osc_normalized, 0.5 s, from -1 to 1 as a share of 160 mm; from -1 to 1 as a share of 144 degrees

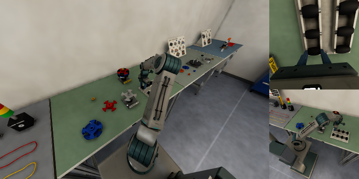R 477 -374 41, 1 0 -100, -100 0 -1, 43. Base. Camera -10 100 633, 58 -44 -69, -60 -80 0

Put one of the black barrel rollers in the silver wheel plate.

[-0.010, 0.058, 0.270, 0.000, 0.000, 0.000, 0.46, 0.000, 0.000, 0.000]
